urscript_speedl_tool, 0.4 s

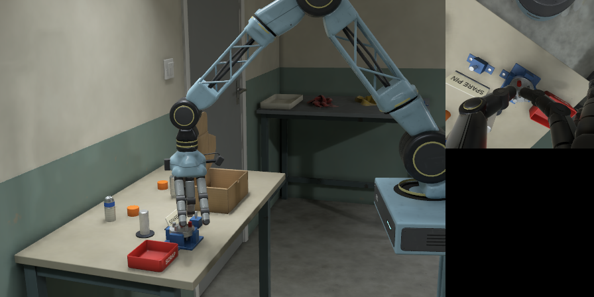R -109 542 1468, -1 100 0, 17 0 -99, 5, tips 0 -18 174, 30 124 158, 0 10 175, -30 122 159. Camera 641, -1 24 97, 100 3 0

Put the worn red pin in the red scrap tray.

speedl(in_tool([0.001, -0.001, 0.010, 0.01, 0.01, -0.01]), a=5)
rq_move(229)
set_thumb([0.000, -0.028, 0.012])
set_index([0.000, 0.013, -0.009])
set_middle([0.000, 0.053, 0.022])
set_ring([0.000, 0.009, -0.008])
